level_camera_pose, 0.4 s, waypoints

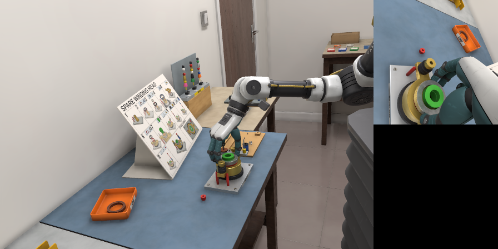R 67 491 917, 1 100 1, -87 1 -49, 56, tips 15 11 125, 24 82 126, 6 82 125, -10 40 66, -21 39 59. Base. Camera 567, -5 37 93, 99 13 0
R517623479501600501413501451056t500500500i500500500m500500500r500500500l500500500 B500500500

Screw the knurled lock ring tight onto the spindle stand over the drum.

R517623479501600499400501504038t501520498i499490499m500489499r500500495l501501496
